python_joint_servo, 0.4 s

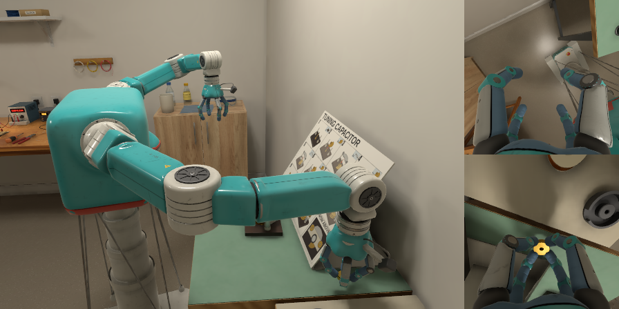R joints 52 80 -47 63 -88 88 34, 476 -605 894, 2 5 -100, -78 63 1, 20, tips 0 -16 121, 16 0 121, 0 17 122, -17 0 122. L joints 97 57 -66 111 -72 97 -3, 400 161 1049, 0 0 -100, 17 -98 0, 80, tips 0 46 123, 47 0 124, 0 -47 124, -47 0 124. Torso joints 398. Base. Camera 123 -1006 1376, 26 88 -39, 95 -30 -3
right.servo_j([0.906, 1.388, -0.817, 1.108, -1.544, 1.534, 0.588])
right.gripper.move(0.020)
right.move_thumb(0.000, -0.016, 0.121)
right.move_index(0.016, 0.000, 0.121)
right.move_middle(0.000, 0.017, 0.122)
right.move_ring(-0.017, 0.000, 0.122)
left.servo_j([1.693, 0.990, -1.150, 1.934, -1.255, 1.690, -0.055])
left.gripper.move(0.080)
left.move_thumb(0.000, 0.046, 0.123)
left.move_index(0.047, 0.000, 0.124)
left.move_middle(0.000, -0.047, 0.124)
left.move_ring(-0.047, 0.000, 0.124)
torso.move(0.398)
base.move(0.000, 0.000, 0.000)

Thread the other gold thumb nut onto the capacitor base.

right.servo_j([0.696, 1.690, -0.717, 1.581, -1.375, 1.460, -0.103])
right.gripper.move(0.005)
right.move_thumb(0.000, -0.004, 0.115)
right.move_index(-0.001, -0.001, 0.112)
right.move_middle(0.000, -0.001, 0.112)
right.move_ring(0.001, -0.001, 0.112)
